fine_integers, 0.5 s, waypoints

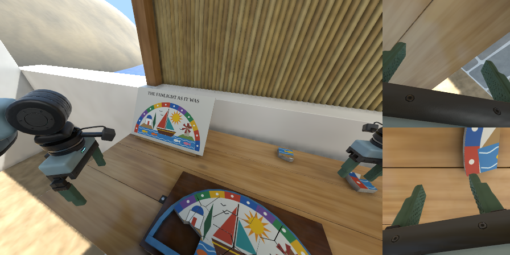R 527 -511 70, -1 0 -100, -12 -99 0, 64. L 426 298 111, 0 0 -100, -97 -22 0, 110. Base. Camera 228 6 426, 83 6 -55, 7 -100 0
52659,-51118,7025,31337,-1881,-163,6388,42641,29795,11105,24570,-19560,12,10982,0,0,0

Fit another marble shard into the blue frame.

53917,-57197,4793,31140,-3137,-114,6388,42650,29798,11098,24570,-19559,4,10982,5,-1,0
